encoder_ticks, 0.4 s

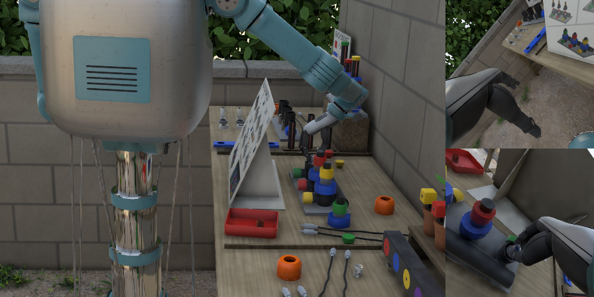R joints 11 52 -13 56 90 -89 -123, 295 -480 83, 0 0 -100, -12 99 0, 11, tips 16 34 124, 21 62 125, 4 58 125. L joints 6 4 -65 102 -28 -84 65, 282 -35 94, 0 0 -100, -100 0 0, 96, tips 15 12 123, 21 -106 124, 4 -106 125. Torso joints 519. Base. Camera -1495 -416 670, 94 11 -31, 13 -99 2
2176,2635,1903,2690,3070,1033,651,11,16,34,124,21,62,125,4,58,125,2111,2091,1305,3204,1730,1090,2787,96,15,12,123,21,-106,124,4,-106,125,519,0,0,2048

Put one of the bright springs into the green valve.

2176,2635,1903,2690,3070,1033,651,16,15,31,125,22,65,126,4,61,125,2111,2091,1305,3204,1730,1090,2787,96,15,12,123,21,-106,124,4,-106,125,519,0,0,2048
